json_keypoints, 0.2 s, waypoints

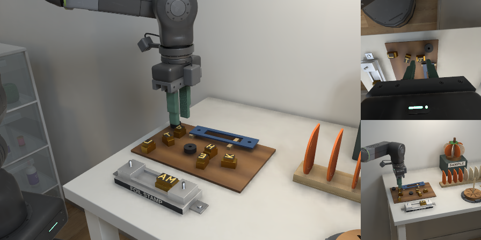R 499 153 855, 0 0 -100, 31 95 0, 29. Camera 688 -443 1144, -27 86 -43, 96 28 -4
{"arm": {"points": [498.7, 152.9, 975.5, 491.3, 129.8, 855.4, 506.5, 176.4, 855.5]}}

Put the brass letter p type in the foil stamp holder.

{"arm": {"points": [499.8, 152.9, 966.0, 492.5, 129.7, 846.0, 507.3, 176.4, 846.0]}}
